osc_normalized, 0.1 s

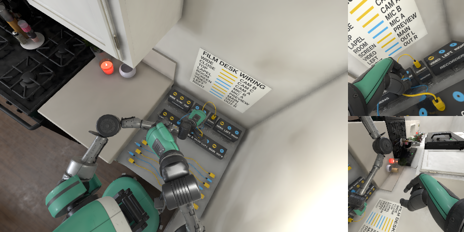R 474 118 509, 70 25 -67, -32 95 1, 10, tips 15 29 125, 15 65 125, 6 44 74, -10 40 66, -21 39 60. L 752 125 99, 36 -3 -93, -91 -25 -34, 2, tips 15 -34 124, 16 -59 125, 6 -44 74, -10 -40 66, -21 -39 59. Base. Camera 355 17 1028, 29 22 -93, 77 -63 8

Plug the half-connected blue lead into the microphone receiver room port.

[0.000, 0.000, 0.000, 0.000, 0.000, 0.000, 0.80, 0.000, 0.000, 0.000, 0.000, 0.000, 0.000, 0.000, 0.000, 0.000, 0.000, 0.000, 0.000, 0.000, 0.000, 0.000, 0.000, -0.006, 0.002, -0.067, -0.022, -0.028, 1.00, 0.002, -0.036, -0.012, 0.008, 0.036, -0.013, 0.000, 0.000, -0.009, 0.006, 0.000, -0.015, -0.005, 0.000, -0.008, 0.000, 0.000, 0.000]
